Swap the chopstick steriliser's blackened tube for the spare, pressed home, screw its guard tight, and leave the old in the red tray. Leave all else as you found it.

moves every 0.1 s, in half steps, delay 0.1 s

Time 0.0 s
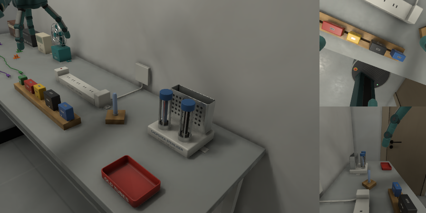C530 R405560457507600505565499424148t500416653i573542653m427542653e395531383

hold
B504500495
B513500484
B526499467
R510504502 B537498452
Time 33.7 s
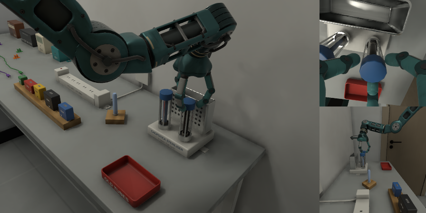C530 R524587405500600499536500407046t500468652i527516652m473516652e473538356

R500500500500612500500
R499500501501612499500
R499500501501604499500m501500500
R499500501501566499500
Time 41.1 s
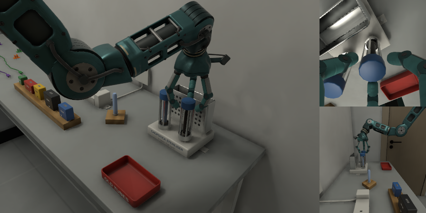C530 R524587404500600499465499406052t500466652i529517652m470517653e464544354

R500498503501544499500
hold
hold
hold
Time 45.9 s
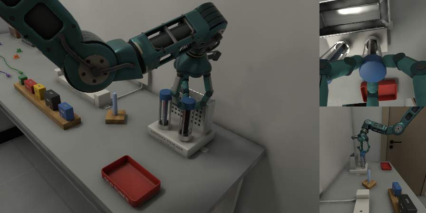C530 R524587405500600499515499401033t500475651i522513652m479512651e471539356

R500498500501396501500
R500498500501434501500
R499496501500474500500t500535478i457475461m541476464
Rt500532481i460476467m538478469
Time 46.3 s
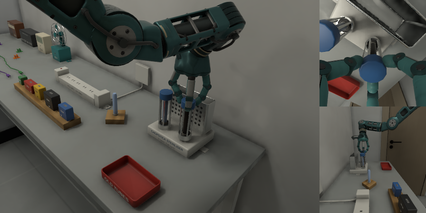C530 R524587404500600500581500442033t500475651i522512652m479512651e481529361

Rt500527485i465479474m533481476
Rt500522489i470482481m528484482
R499498501500502500500t500508497i489493495m510494495
R500498500500504500500t500499500i499500500m500500501
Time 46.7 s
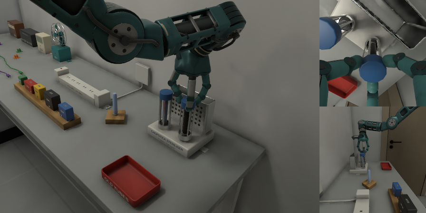C530 R524587404500600500583500444034t500475651i522513652m479512651e481529362

R500498500500506500500t500499500i501500500m499500500
R500498500500512500500t500499500i501501500m499500500
R500500500500540500500t500499499i501501499m499501499
R500500500500570500500t500494500i505503499m495503499
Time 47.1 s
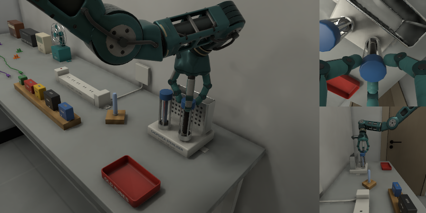C530 R524586405500600500578500437039t500473651i524514653m476514652e480530361

R499500499500584500500t500493501m494503500
R499500499500586500500i505503500m494503500
R499500499500588500500t500498501m497502501
R499500501501588499500
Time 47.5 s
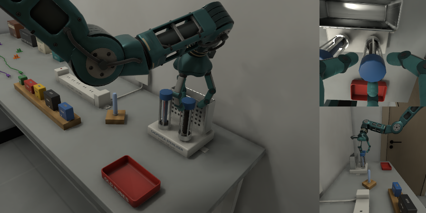C530 R524586405500600499527499404051t500466652i529517652m471517652e473538356

R499502501501586499500
R499502501500580500500
R500500500500550500500
R500498500501518499500
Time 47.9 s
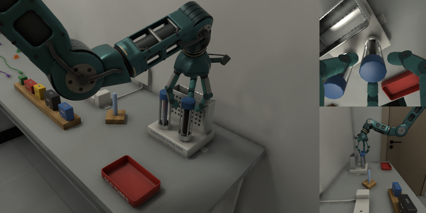C530 R524587405500600500468500405052t500466652i530517652m470517653e464544354

hold
R500500500500500500500
hold
Rt500503500i499499501m503498500
R500500500500498500500t500508500i494496501m507496500
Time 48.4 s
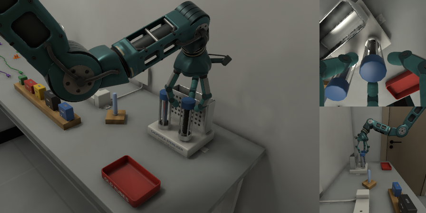C530 R524586405500600500465500407052t500466652i530517652m470517653e463545353

R499500499499496501500t500512500i490494500m511494500
R499500499499494501500t500512500i489494500m511494500
R500500500500488500500t500504498i494497497m506497497
R499500499500458500500t500519490i476486486m523486486
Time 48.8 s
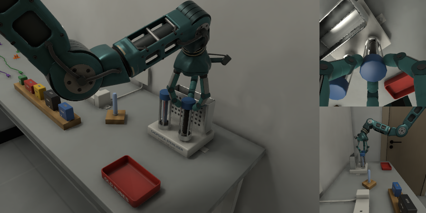C530 R524586405500600500468500405036t500474654i524514654m477513654e464544354

R500502497500424500500t500533478i460477467m539477467
R501500499500406500500t500540472i455474457m544475458
R501498499500410500500t500538474i455474459m543475460
R500492500501442501500
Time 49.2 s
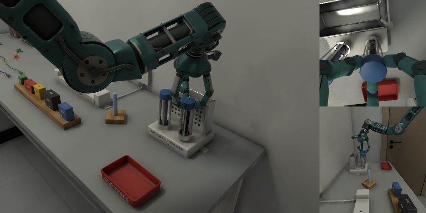C530 R524587405500600500522500402033t500476651i522513651m479512651e469541355

R500488500m543475461
hold
hold
hold
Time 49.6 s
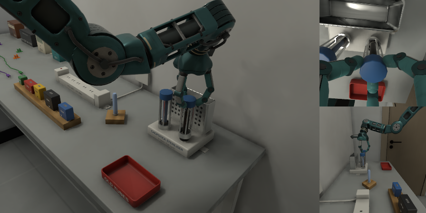C530 R524585405500600500538500408033t500476651i522513651m479512651e473537356

hold
R500454500
R501408499
R501390499
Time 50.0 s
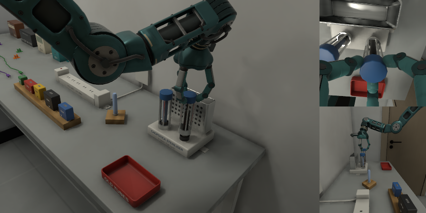C530 R524582405500600500538500407033t500476651i522513651m479512651e474537357

R500396492503502500500
R502414476511506500500
R507442458518510499500
R510478447518512499500
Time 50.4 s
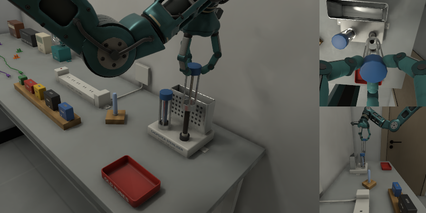C530 R524559402501600506535506407033t500476651i522513651m479512651e478534357

R513514444514510500500
R517554451503504500500
R518584458493500501500
R520598462487498501500
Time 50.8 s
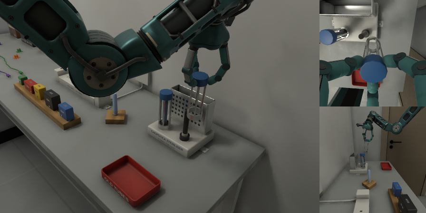C530 R527562391501599514530513405033t500476651i522513651m479512651e476538348

R520600462487496501500
R520598462487496501500
R518592464489496500500
R514574471492498500500
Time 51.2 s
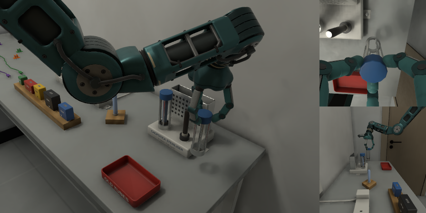C530 R532586382500600503533503405033t500476651i522513651m479512651e475540345

R508552482494500500500
R503532494
R500518500
R499508501
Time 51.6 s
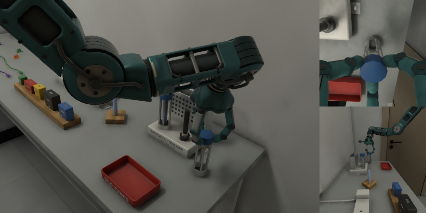C530 R533596379499600500533500406033t500476651i522513651m479512651e476540344

hold
hold
hold
R500502500500498500500t500530483i464478473m535480474
